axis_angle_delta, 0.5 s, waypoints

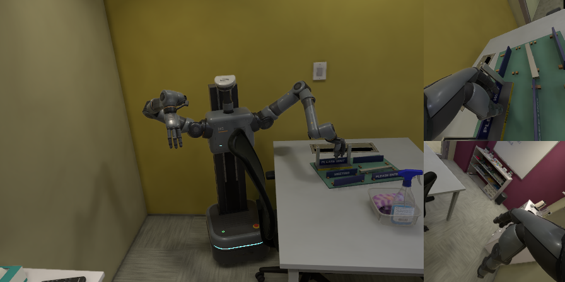R 481 -330 1111, 0 0 -100, 100 0 0, 96, tips 17 -13 122, 29 106 123, 6 107 125, -18 107 121. L 405 554 851, -2 3 -100, 56 -83 -3, 25, tips 17 -26 124, 25 -67 125, 6 -67 125, -14 -68 121. Base. Camera 1985 -307 1722, -92 9 -39, 13 99 -9

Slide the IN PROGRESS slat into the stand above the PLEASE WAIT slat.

right position: 0.0 0.0 0.0
left position: 4.2 -0.8 -0.3; rotation: -0.01 -0.01 -1.00 33.1; gripper: 2.5; thumb: 0.0 0.0 0.0; index: 0.0 0.0 0.0; middle: 0.0 0.0 0.0; ring: 0.0 0.0 0.0
